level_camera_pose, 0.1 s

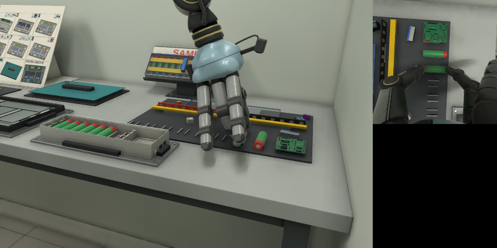R 113 226 623, 37 92 -15, -36 -1 -93, 49, tips 0 -37 176, 30 123 159, 0 36 178, -30 123 158. Base. Camera 269, 1 34 94, 100 -2 0
R528557406537592485464499407049t500500500i500500500m500500500r500500500 B500500500

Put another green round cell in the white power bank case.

R528557406537592485464499407044t500503500i500502498m500496499r500502499
